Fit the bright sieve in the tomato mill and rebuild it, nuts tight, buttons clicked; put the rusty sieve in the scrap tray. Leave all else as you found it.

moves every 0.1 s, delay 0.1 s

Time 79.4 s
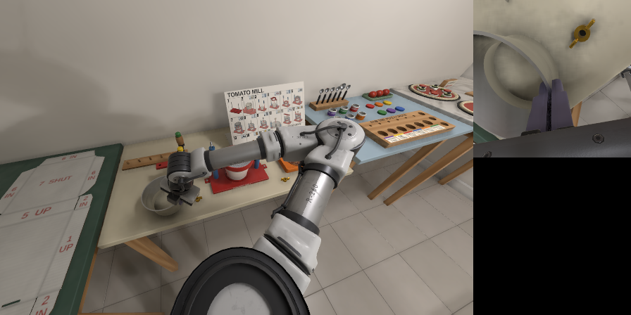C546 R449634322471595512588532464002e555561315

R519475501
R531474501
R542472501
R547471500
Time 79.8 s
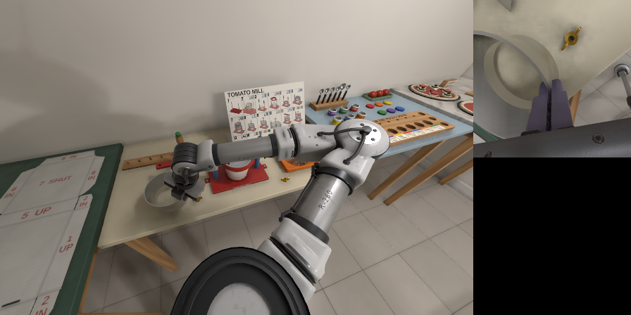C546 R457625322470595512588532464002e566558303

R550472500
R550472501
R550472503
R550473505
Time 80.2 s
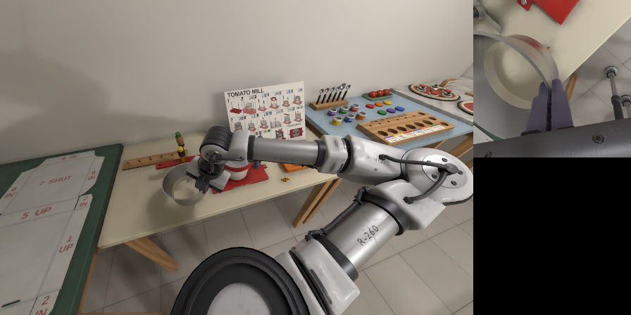C546 R477613322470595513588532464002e581561281

R551475508
R551477513
R550481520
R548485527e506507480
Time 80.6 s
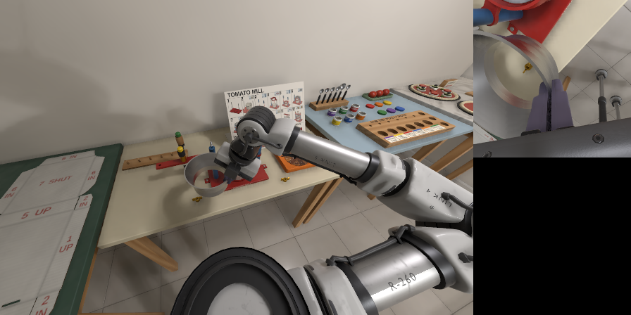C546 R500603327470595512588532464002e587567265

R543490536
R536493543
R524497549
R513499551
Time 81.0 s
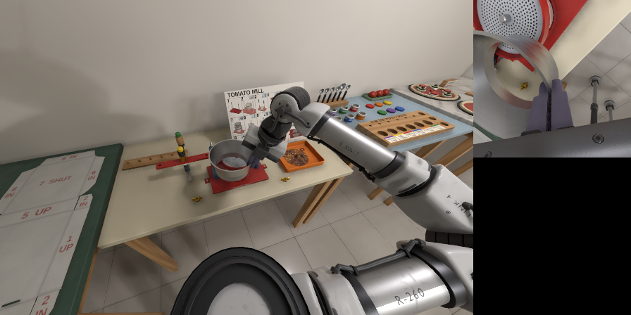C546 R515600342470595512587532464002e587568267

R503501545
R498500534
R497500519
hold
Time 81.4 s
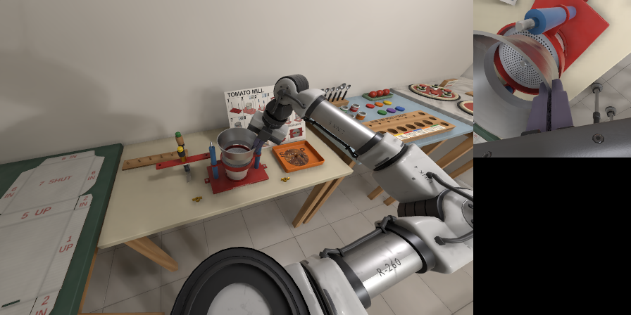C546 R516600356471595512588532464002e584567278

R499500502
hold
hold
hold
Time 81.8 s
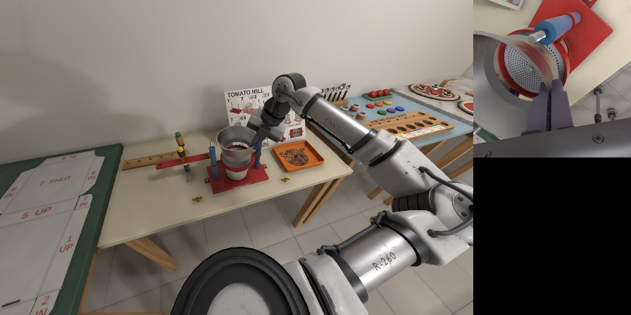C546 R516600357471595512588532464002e584567278

R499505498
R499511497501501501500
R500514497
R500512498
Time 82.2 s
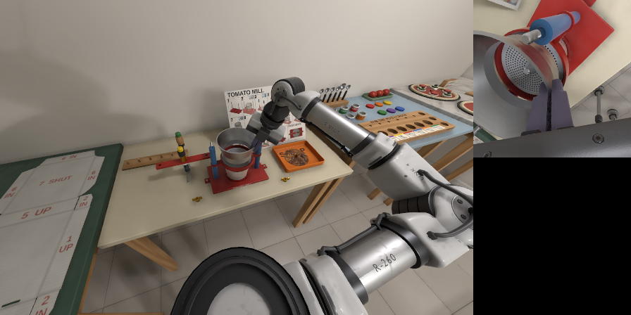C546 R516604356470595513587532463002e584569277

R499510500
R499509500
R500508500
R500507499500500500524
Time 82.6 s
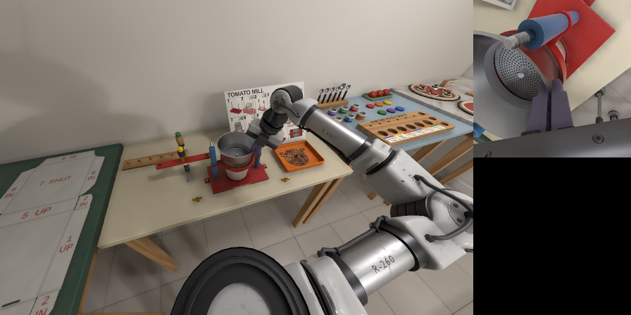C546 R516608356470595513587532463002e585572277

R500504500
hold
hold
hold
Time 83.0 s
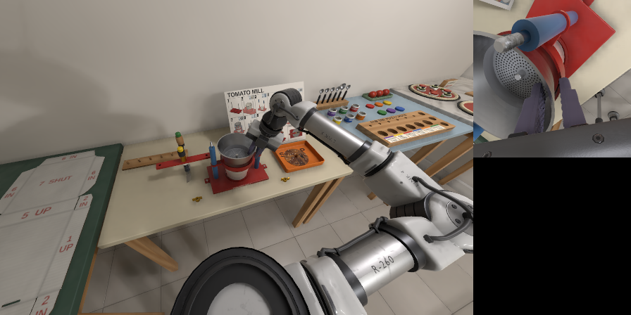C546 R515609356471595513587532463026e585572276

hold
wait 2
R503490499
R506480498
R504476498500499500500
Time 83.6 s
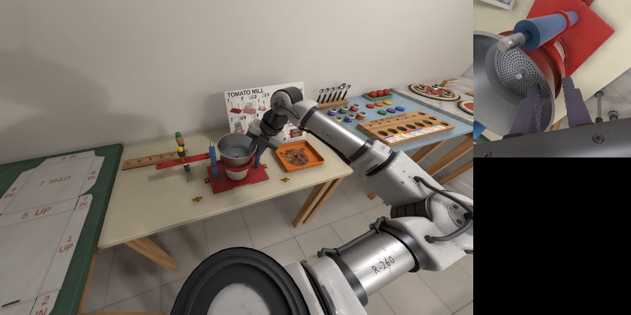C546 R517605355470595513587533463026e585571276

R497478499500498500505
R483480504500495498500
R471483508500491495510e483477529
R459488511499487493500
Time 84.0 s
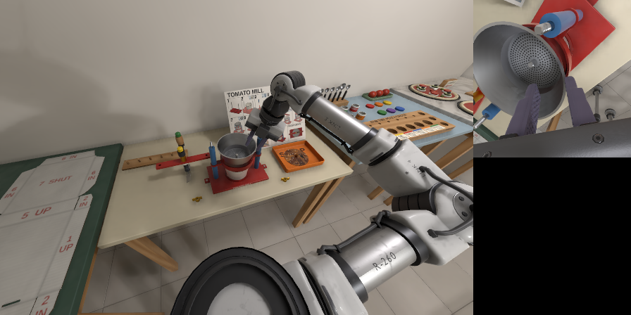C546 R511597357472595511590530469036e581564282

R455494512499484492504
R453498512500483492500
R453501511500483493504
R453503508500484493500
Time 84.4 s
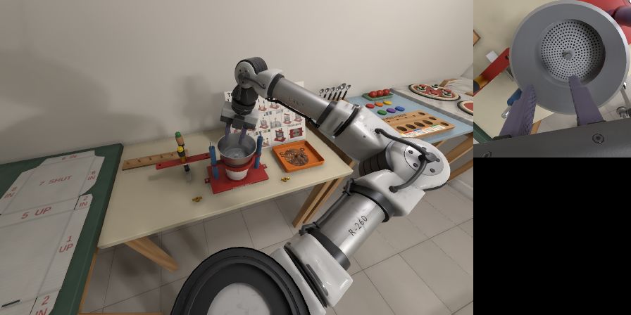C546 R490596362482598504598518493044e569558299

R453503506500484492500
R452503504500484492500
R450504502500484492500
R449506501500485493500
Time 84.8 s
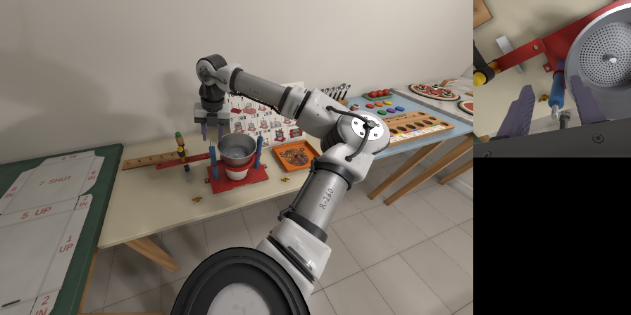C546 R473597364491600501599509513044e553554314

R449507500500486494500
R450509500500489496500
R453512500500492497500
R462513500500496498500
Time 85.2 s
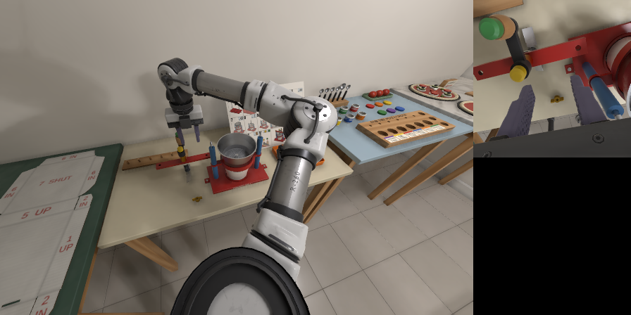C546 R451602364499600500596501529044e535553325

R472512500
R485507500
hold
hold
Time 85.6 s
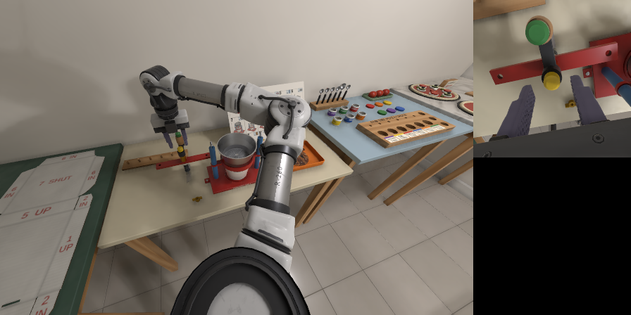C546 R445604364499600500596501530044e528554328

hold
R500510500
R500520501
R500525501e504508501
R500521501
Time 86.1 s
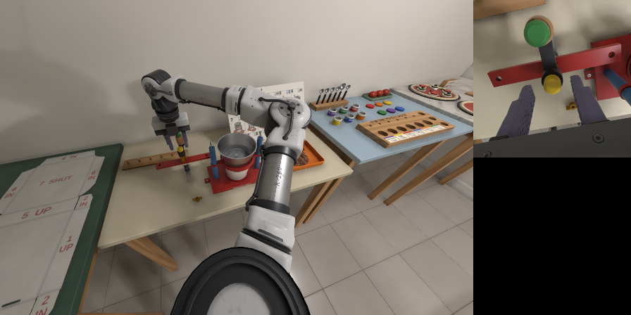C546 R445610364499600500595501530044e529557328

R500516500
R500513499
hold
R500502500
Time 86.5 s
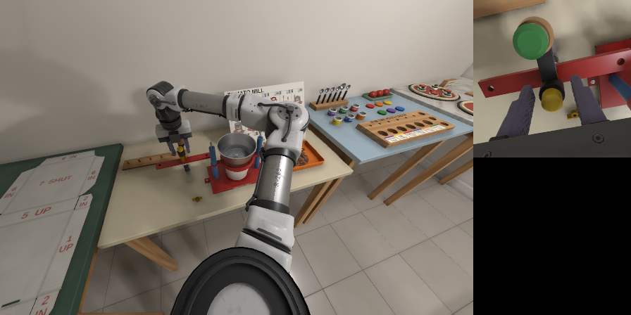C546 R445616364499600500596501530044e529559329

hold
R500500500501500500460
R500500500501500500460
R500500500500500500460
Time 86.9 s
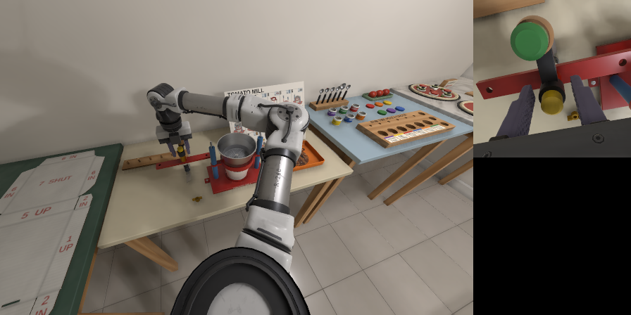C546 R445616364499600501596501530044e529559329

hold
R500500500500500500463
hold
hold
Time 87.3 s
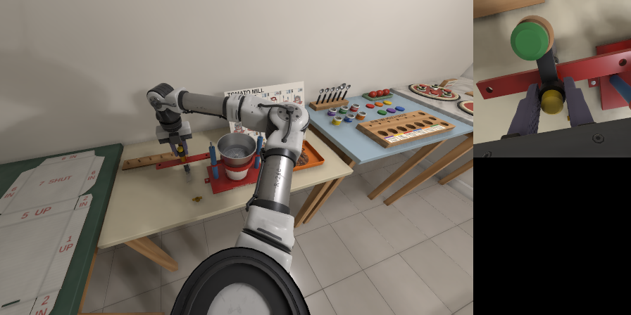C546 R445616364499600500596501530028e529559329

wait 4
R500493500
R501484501
R503474502
R506466503
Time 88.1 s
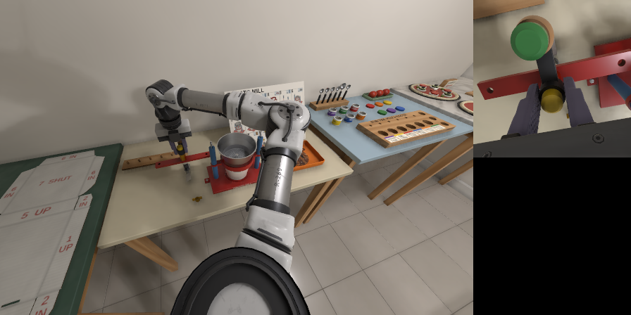C546 R446611364499600500596501530028e529556328

R512456506
R517450510
R521447513
R522447513
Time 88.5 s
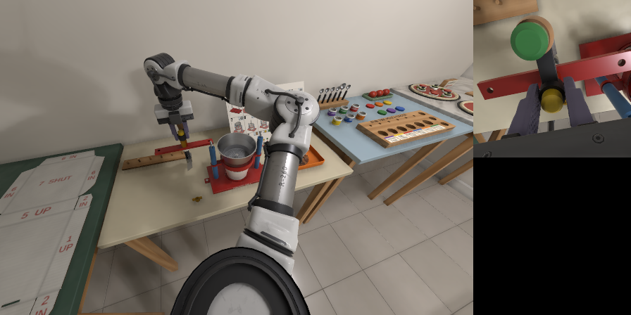C546 R452592368499600500596501530028e531549325

R525448514
R529450513501500500500
R534456512
R538464509
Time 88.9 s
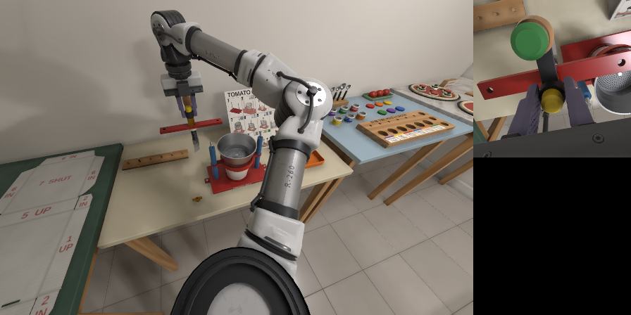C546 R463573373499600501595501530028e533542320

R544474506
R548483501
R551493494501500500500e535499479
R550501488e540502475
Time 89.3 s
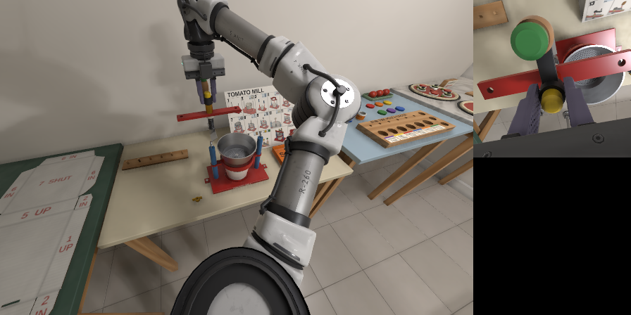C546 R482565373498600502595501530028e543541314

R545507483e539505475
R537510481e534508477
R528510482e527508481
R521508486e520507485
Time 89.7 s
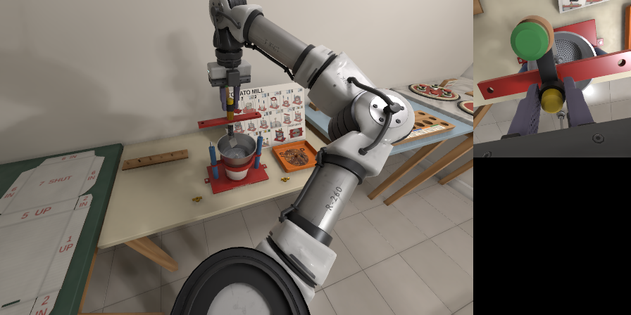C546 R498569366498600502595501530028e557543304

R511504492e511503491
hold
hold
hold
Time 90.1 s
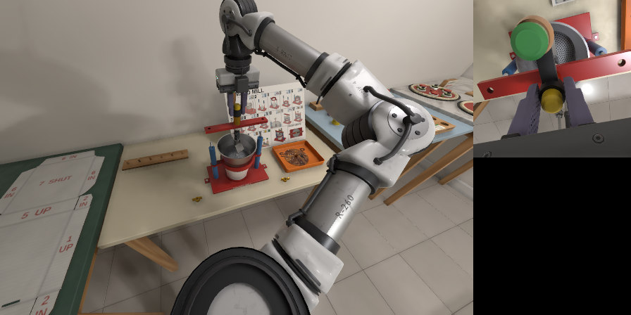C546 R501571364498600502595501530028e560544302

hold
R500506497501500500500
R500513495502500500500
R501516495
R501514498
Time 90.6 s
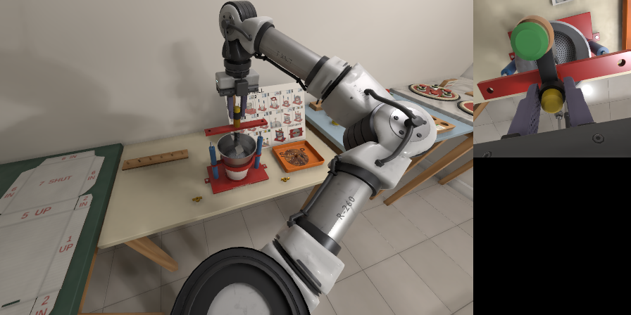C546 R501575363498600503595500530028e562547301

R500512499
R500509500
R500504499
hold
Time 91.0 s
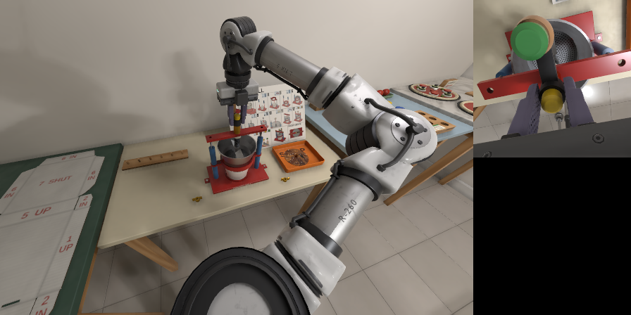C546 R501580363498600503595501530028e564549301

R500499500
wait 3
R500499500
R500501500
R500503500
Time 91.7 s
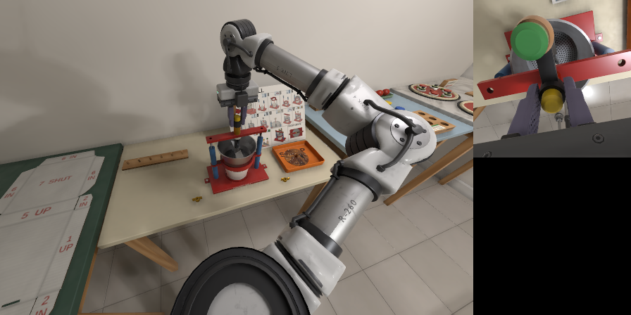C546 R501581363498600503595501530028e564549301

R499504500
R499504500
R500504500
R500504499
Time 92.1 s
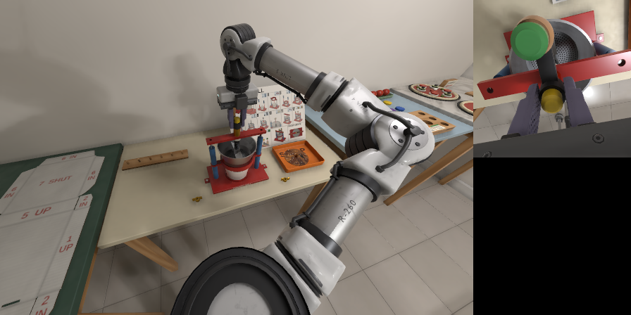C546 R500583363498600503595501530028e564550301

R500504499
R500503499
R500503500
R500504500
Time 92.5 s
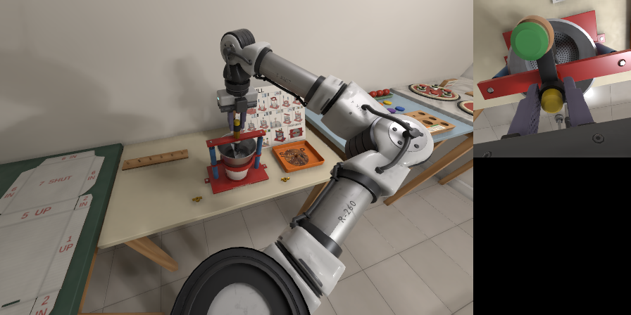C546 R501585363498600504595500530028e565551301

R500504500
R500504500
R500503500
R500504500
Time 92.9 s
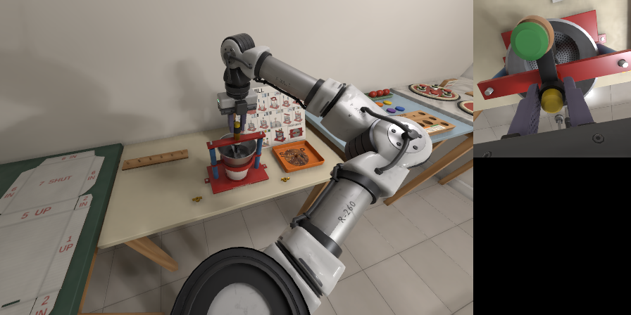C546 R501587363498600503595500530028e565552301

R500504500
R500504500500500500516
hold
hold
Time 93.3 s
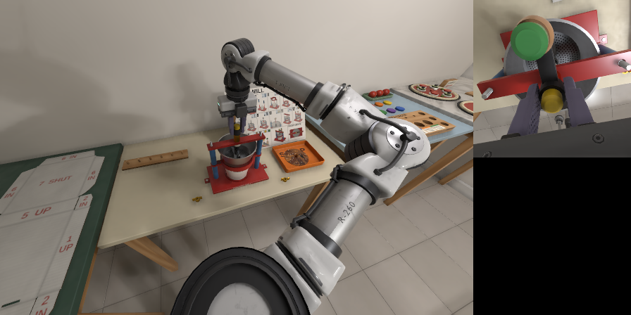C546 R501589363498600503595500530028e565553302

hold
hold
hold
hold
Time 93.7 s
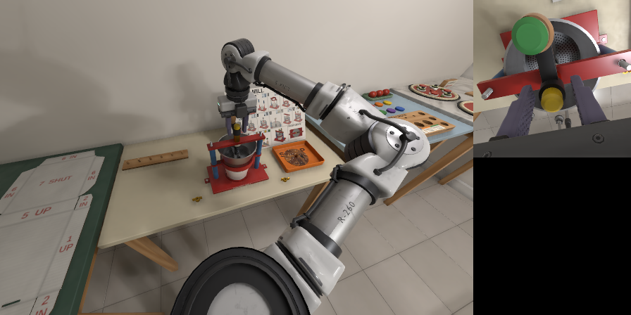C546 R501589363498600503595500530044e565553302

hold
R500490499
R500479499
R501471498
R505473495
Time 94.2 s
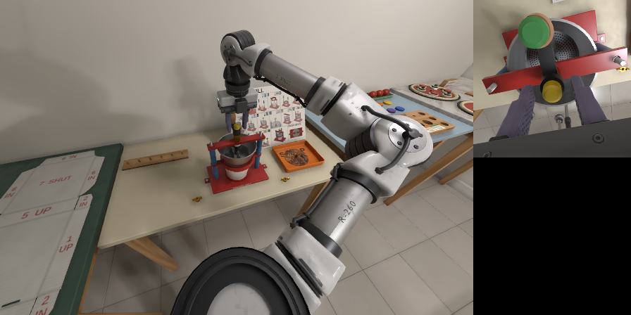C546 R501582363498600503595501530044e564550301

R514481489500502500500
R525492482499503500503
R533507481499505500500e523506473
R537522485498506500504e525512472
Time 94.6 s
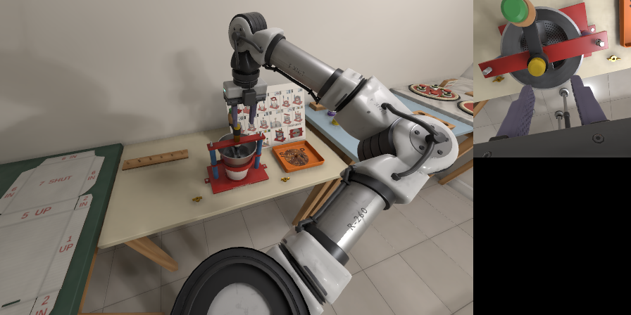C546 R509578357498600503597501526044e570549294

R538534490498507500500
R537541494499506500500
R536545496499505499500
R536546498499505499500
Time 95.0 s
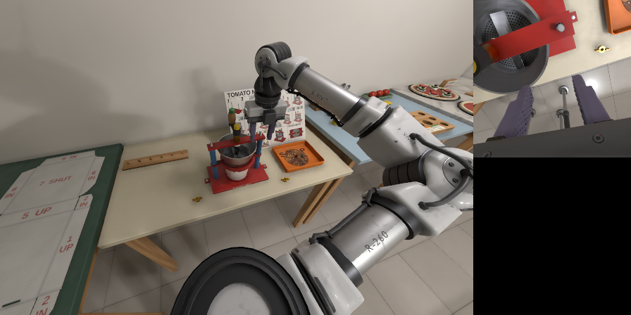C546 R526596353499600501599501517048e579558284

R535546498499505500500
R535546498499504500500
R534546499500503500500
R533546499500503500500
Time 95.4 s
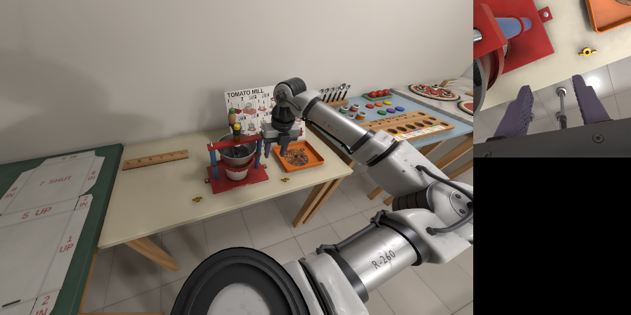C546 R540615353499600501599501512048e585570276

R533546499
R531544499
R526537500500501499500
R520527500
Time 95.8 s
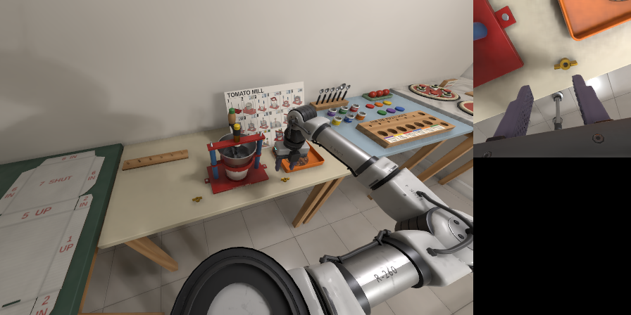C546 R550630352499600500599501510048e587579270

R511515500
hold
R500500500500500500500
hold
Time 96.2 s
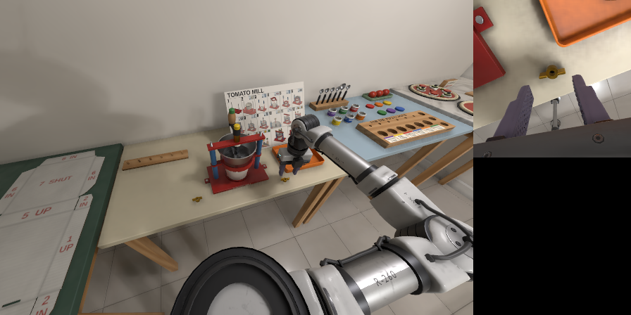C546 R553634352499600500600501510048e588581269

hold
R500509501
R501518501
R501523501
R500520501
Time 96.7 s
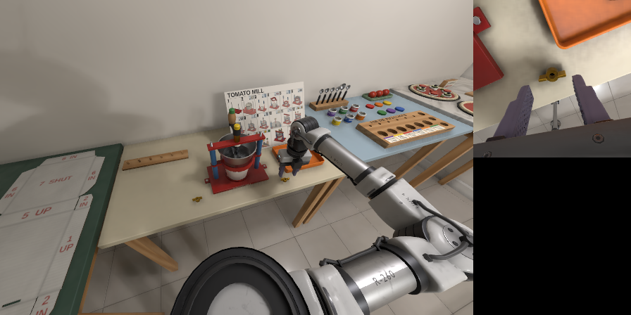C546 R554639352499600500600501510048e588584269

R500515500
R500512500
R500507500
hold
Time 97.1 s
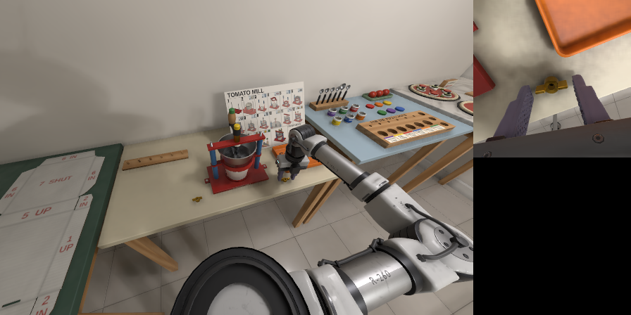C546 R554645352499600500600501510048e588586269

hold
R500500500500500500460
R500500500500500500460
R500500500500500500460
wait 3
R500500500500500500460
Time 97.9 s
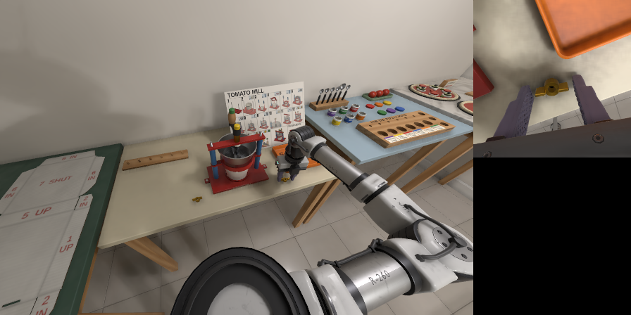C546 R554645352499600500600501510037e588586269

R500500500500500500490
R500500500500500500490
R500500500500500500490
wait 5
R500489500
R499478500
R495465501
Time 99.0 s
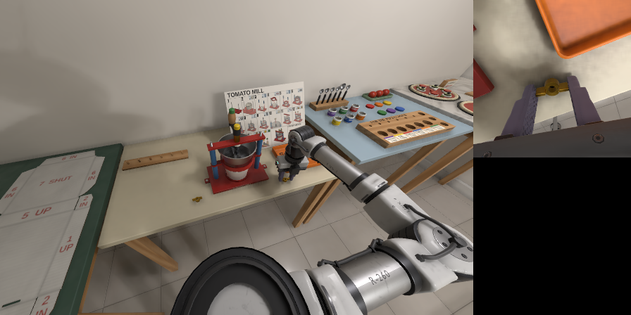C546 R553642352499600500600501510037e588584269

R490458502500499500500
R485452504500497500500
R481451506500495500500
R480452509500495500500
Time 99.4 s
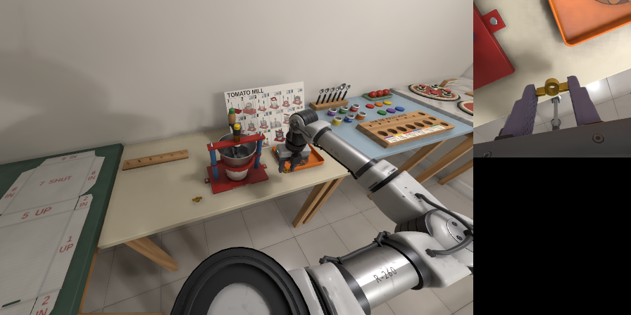C546 R549625354499600500599501512037e586574272

R479453511500494500500
R478454512500494500500
R477455513500494500500
R476456516500494500500
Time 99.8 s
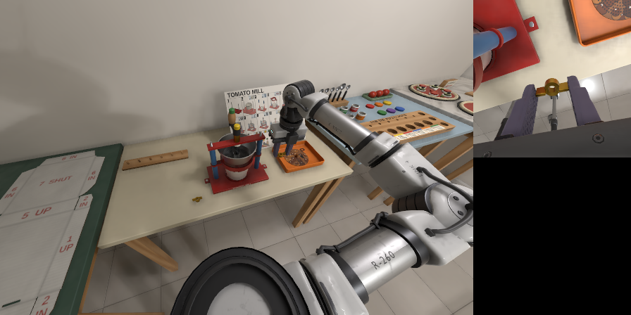C546 R540606358499600500598501520037e582564281

R475458518500494500500
R473463521500494500500
R471469522500495500500
R474478520
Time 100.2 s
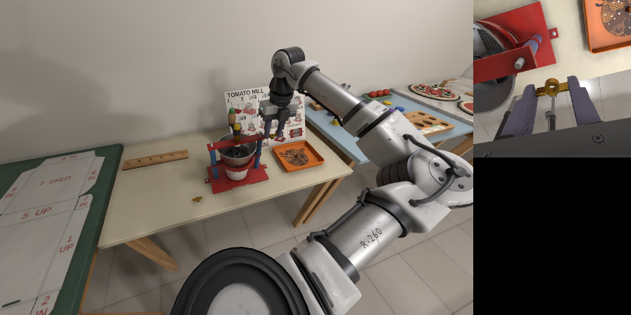C546 R530590366499600500596501528037e573556293

R480486516
R489494509
hold
hold
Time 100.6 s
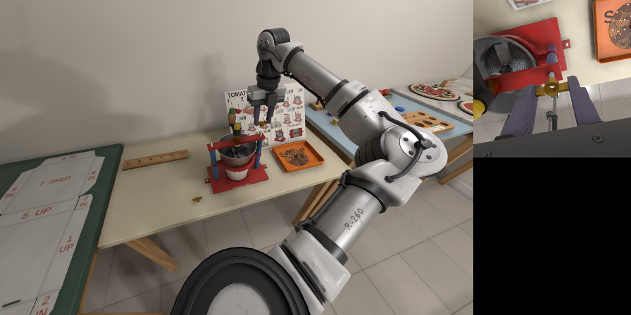C546 R523585371499600500596501530037e569554298

hold
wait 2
R500502499
R501504498
R501505498
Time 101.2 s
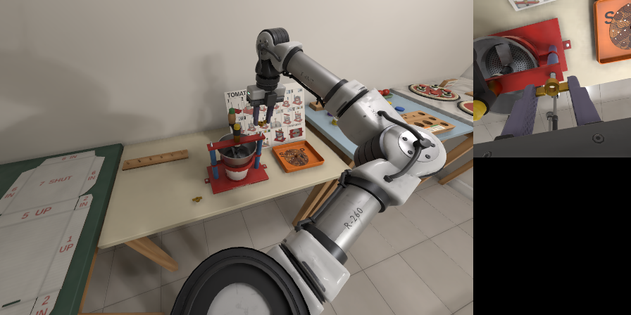C546 R523586371499600500596501530037e569554298

R501505498
R500505498
R500505498
R500505499
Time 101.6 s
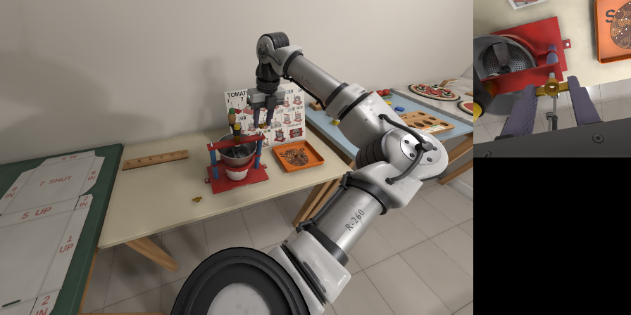C546 R523587370499600500596501530037e570555297

R501506499
R501506499
R500505499
R500505500
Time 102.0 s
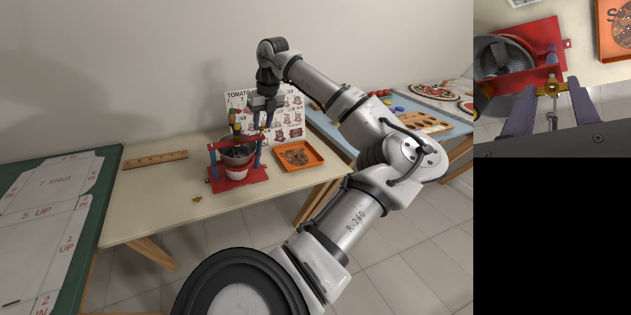C546 R524590370499600500596501530037e571556297

R500505500
R500506500
R500505500
R500506500
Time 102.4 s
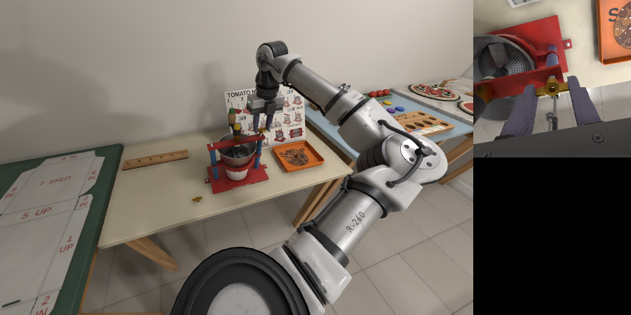C546 R523592370499600500596501529037e571557297

R500506500
R500506500
R500505500500500500511
hold
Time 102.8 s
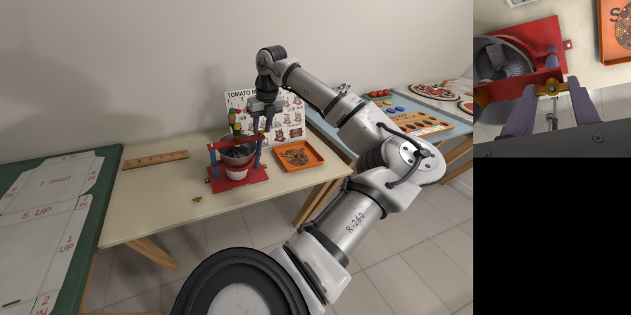C546 R524594370499600500596501530037e572559296

hold
hold
hold
R500500500
